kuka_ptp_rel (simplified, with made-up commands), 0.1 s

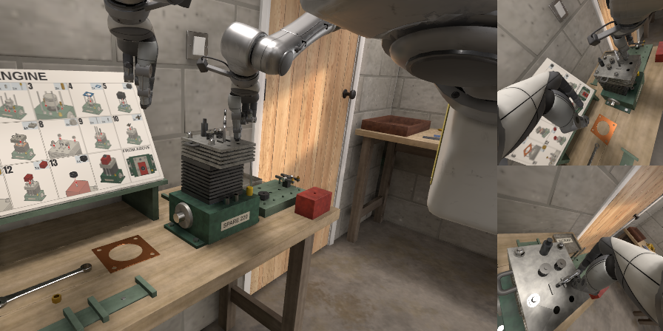R joints 102 37 -99 115 78 -96 151, 609 -70 256, 0 0 -100, 59 -81 0, 3, tips 16 36 135, 17 65 136, 7 47 80, -11 44 71. L joints 88 79 -79 129 77 -52 43, 595 193 352, 0 0 -100, -82 58 0, 11, tips 15 -31 134, 17 -70 136, 6 -47 80, -11 -43 71. Torso joints 691. Base. Camera 42 512 422, 64 -71 -29, -73 -68 6

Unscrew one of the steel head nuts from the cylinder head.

R: PTP_REL {A1 -0.08, A2 0.41, A3 -0.18, A4 0.71, A5 -1.10, A6 0.58, A7 -1.17}
R: GRIP(0.0)
R: SET_thumb({thumb_x 0.5, thumb_y 2.5, thumb_z -0.1})
